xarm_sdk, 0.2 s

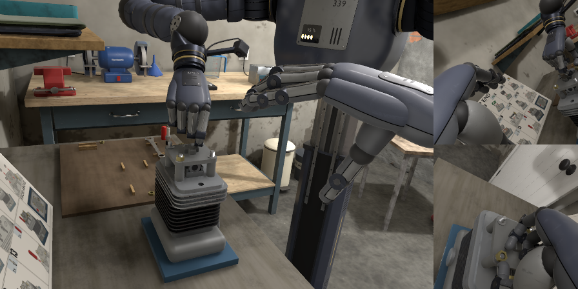R 474 -54 1060, 0 1 -100, 67 74 0, 9, tips 18 30 106, 18 62 107, 6 45 63, -11 43 56, -22 42 51. L 594 196 1166, 3 -65 -76, -4 76 -65, 96, tips 15 12 123, 21 -106 124, 4 -107 125, -13 -107 121, -28 -103 103. Base. Camera 895 335 1286, -72 -58 -36, -65 76 7
right.set_servo_cartesian([473.7, -53.9, 1059.7, 179.8, -0.3, 137.7])
right.set_gripper_position(80)
right.move_thumb(17.7, 29.5, 105.9)
right.move_index(18.1, 62.0, 107.4)
right.move_middle(6.5, 45.1, 63.2)
right.move_ring(-10.5, 42.9, 56.2)
right.move_little(-22.0, 41.8, 51.0)
left.set_servo_cartesian([593.8, 196.1, 1165.9, -139.8, 0.1, -177.3])
left.set_gripper_position(850)
left.move_thumb(15.3, 12.4, 122.9)
left.move_index(21.3, -105.8, 124.2)
left.move_middle(4.4, -106.6, 125.0)
left.move_ring(-12.6, -106.9, 121.5)
left.move_little(-27.9, -103.0, 103.0)
base.move(0.0, 0.0, 0.0)

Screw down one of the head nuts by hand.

right.set_servo_cartesian([473.0, -53.3, 1058.5, 179.8, -0.4, 137.7])
right.set_gripper_position(78)
right.move_thumb(18.0, 29.8, 105.8)
right.move_index(17.6, 61.8, 107.6)
right.move_middle(6.5, 45.1, 63.1)
right.move_ring(-10.7, 43.2, 56.0)
right.move_little(-21.7, 41.7, 50.9)
left.set_servo_cartesian([593.9, 196.2, 1165.8, -139.8, 0.1, -177.3])
left.move_thumb(15.8, 11.6, 123.5)
left.move_index(21.3, -106.0, 124.3)
left.move_middle(3.9, -106.0, 125.4)
left.move_little(-28.1, -104.7, 102.5)
